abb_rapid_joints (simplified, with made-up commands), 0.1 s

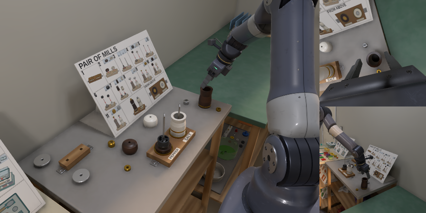R joints 55 42 81 30 47 106, 438 -395 121, 43 1 -90, 1 -100 -1, 69. Torso joints 532. Base. Camera 95 489 648, 45 -68 -58, -83 -55 1
MoveAbsJ [54.7,41.6,80.9,29.5,46.6,106.3], v10, fine, tool0;
g_MoveTo 68.8;
Set_torso [531.8];
Set_base [0.0,0.0,0.0];

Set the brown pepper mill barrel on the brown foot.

MoveAbsJ [55.1,42.6,82.7,31.5,44.0,104.0], v80, fine, tool0;
Set_base [-0.2,0.0,0.0];
